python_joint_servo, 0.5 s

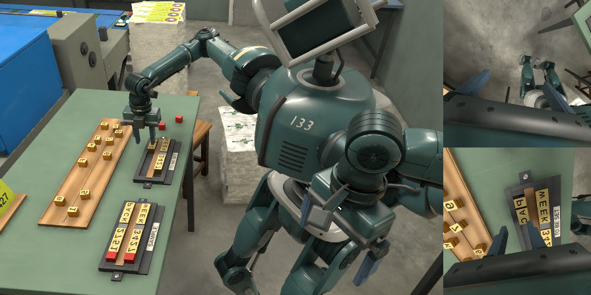R joints 102 101 -115 120 -98 80 -35, 293 -450 940, 0 0 -100, -83 56 0, 40. L joints 17 119 22 138 -42 92 -129, 222 273 1193, 0 0 -100, 0 -100 0, 110. Torso joints 444. Base. Camera 548 459 1639, -41 -67 -62, -87 50 4
right.servo_j([1.781, 1.764, -2.001, 2.102, -1.715, 1.401, -0.613])
right.gripper.move(0.040)
left.servo_j([0.292, 2.082, 0.378, 2.414, -0.735, 1.603, -2.258])
left.gripper.move(0.110)
torso.move(0.444)
base.move(0.000, 0.000, 0.000)

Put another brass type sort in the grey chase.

right.servo_j([1.748, 1.445, -1.978, 1.621, -1.559, 1.341, -0.741])
right.gripper.move(0.044)
left.servo_j([0.291, 2.080, 0.377, 2.417, -0.738, 1.601, -2.257])
torso.move(0.445)
